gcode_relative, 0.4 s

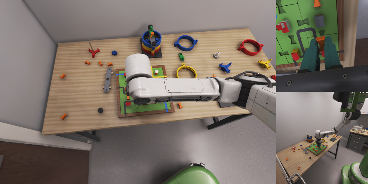R 690 49 88, -1 -1 -100, -93 38 0, 15. Base. Head -30 65. Camera 495 165 646, 37 -21 -91, -50 -87 0

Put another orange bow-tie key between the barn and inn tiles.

G91 G1 X3.4 Y9.8 Z-1.8 A0.2 B0.0 C-1.0 S9.0
